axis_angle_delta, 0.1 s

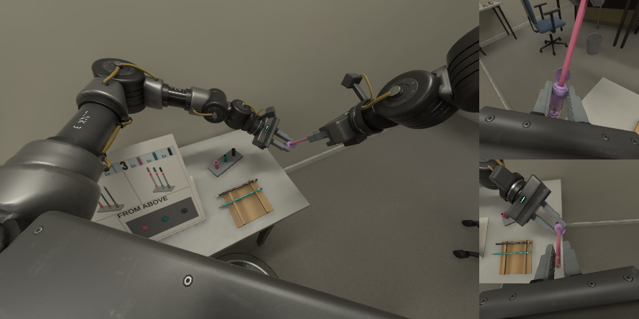R 496 -106 239, 40 41 -82, 75 -66 4, 15. L 547 -52 137, 0 -89 -45, -92 18 -36, 23. Base. Head 14 52. Camera 123 19 550, 60 15 -78, 25 -97 0

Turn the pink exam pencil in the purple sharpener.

right position: 0.0 0.0 0.0; rotation: -0.40 -0.41 0.82 31.7
left position: 0.0 0.0 0.0; gripper: 0.0
base: 0.0 0.0 0.0
